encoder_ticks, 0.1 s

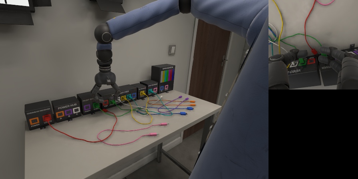R joints 114 21 -120 102 -66 11 96, 790 -65 93, 11 -3 -99, 29 96 1, 32, tips 0 -27 158, 15 26 160, -15 27 160. Torso joints 660. Base. Camera 82 250 423, 77 -55 -33, -58 -81 0
3349,2292,681,3214,1302,2174,3137,32,0,-27,158,15,26,160,-15,27,160,660,0,0,2048

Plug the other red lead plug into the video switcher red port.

3352,2300,660,3222,1331,2169,3052,31,0,-27,159,15,26,160,-15,26,160,660,0,0,2048
